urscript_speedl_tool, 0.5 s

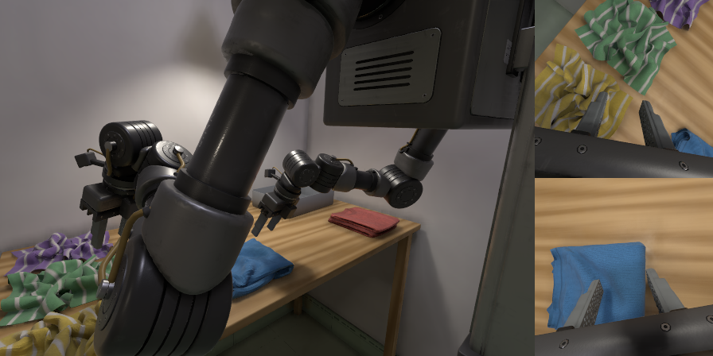R -4 293 695, -42 87 24, 61 8 78, 59. L -305 227 486, -38 91 19, 45 0 89, 44. Base. Camera 391, 0 21 98, 100 -2 0

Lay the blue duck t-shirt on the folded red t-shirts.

speedl(in_tool([-0.042, 0.035, 0.008, -0.13, -0.17, 0.36]), a=5) # right
rq_move(118) # right
speedl(in_tool([0.000, 0.000, 0.000, 0.00, 0.00, 0.00]), a=5) # left
rq_move(154) # left
set_base([0.000, 0.000, 0.000])
